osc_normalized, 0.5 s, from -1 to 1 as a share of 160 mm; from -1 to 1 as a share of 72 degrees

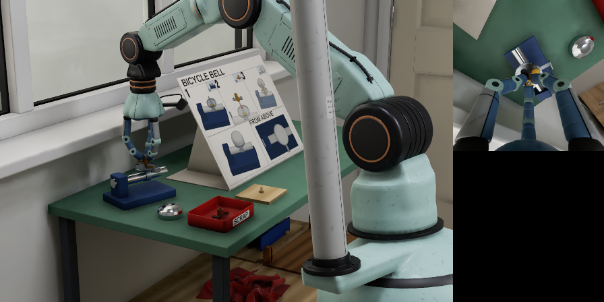R 600 99 109, 0 0 -100, -53 85 0, 8, tips 0 -11 146, 11 6 146, -11 7 146. Camera -856 997 612, 76 -59 -28, -62 -79 -1

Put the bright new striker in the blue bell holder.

[0.000, 0.000, -0.050, 0.000, 0.000, 0.000, 1.00, 0.000, -0.065, 0.029, 0.069, 0.039, 0.041, -0.066, 0.042, 0.039]
